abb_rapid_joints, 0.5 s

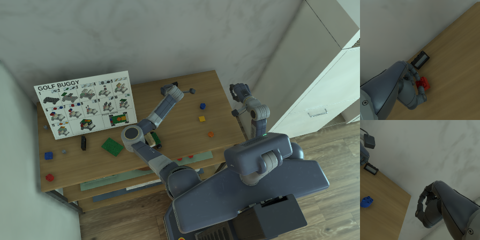R joints 15 24 -10 125 9 -81 -3, 521 -208 150, 50 0 -87, 86 9 50, 0, tips 17 40 105, 20 51 107, 7 44 67, -10 42 60, -22 40 55. L joints 23 80 -89 71 51 -63 53, 643 88 18, -1 0 -100, -100 4 1, 8, tips 17 -31 107, 18 -62 107, 6 -44 68, -10 -41 61, -21 -40 55. Torso joints 431. Base. Camera -117 363 1268, 43 -20 -88, -28 -96 9
T_ROB_R: MoveAbsJ [14.7,23.6,-10.5,125.5,9.3,-81.3,-3.5], vmax, fine, tool0;
T_ROB_R: g_MoveTo 0.0;
T_ROB_R: Set_thumb [17.3,39.7,105.3];
T_ROB_R: Set_index [19.9,51.2,107.4];
T_ROB_R: Set_middle [6.7,44.2,67.5];
T_ROB_R: Set_ring [-10.0,41.6,60.4];
T_ROB_R: Set_little [-21.7,40.3,54.6];
T_ROB_L: MoveAbsJ [23.2,79.9,-89.4,71.2,51.5,-62.9,53.4], vmax, fine, tool0;
T_ROB_L: g_MoveTo 7.6;
T_ROB_L: Set_thumb [17.4,-30.5,106.6];
T_ROB_L: Set_index [17.8,-62.4,107.4];
T_ROB_L: Set_middle [6.4,-43.7,68.4];
T_ROB_L: Set_ring [-9.8,-41.1,61.1];
T_ROB_L: Set_little [-21.2,-40.4,55.1];
Set_torso [430.9];
Set_base [0.0,0.0,0.0];

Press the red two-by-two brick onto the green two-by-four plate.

T_ROB_R: MoveAbsJ [14.7,24.0,-10.5,125.6,9.3,-81.7,-3.4], vmax, fine, tool0;
T_ROB_R: Set_thumb [18.0,41.5,104.4];
T_ROB_R: Set_index [20.2,49.6,107.3];
T_ROB_R: Set_middle [6.7,44.2,67.2];
T_ROB_R: Set_ring [-10.2,41.8,60.4];
T_ROB_R: Set_little [-20.8,40.1,54.1];
T_ROB_L: MoveAbsJ [33.1,84.2,-88.6,88.0,52.2,-71.6,61.2], vmax, fine, tool0;
T_ROB_L: g_MoveTo 4.2;
T_ROB_L: Set_thumb [17.4,-32.0,105.4];
T_ROB_L: Set_index [17.9,-60.0,106.4];
T_ROB_L: Set_middle [6.4,-43.7,68.3];
T_ROB_L: Set_ring [-9.8,-41.5,60.1];
T_ROB_L: Set_little [-21.3,-40.2,54.2];
Set_torso [429.4];
Set_base [-0.1,0.0,0.0];
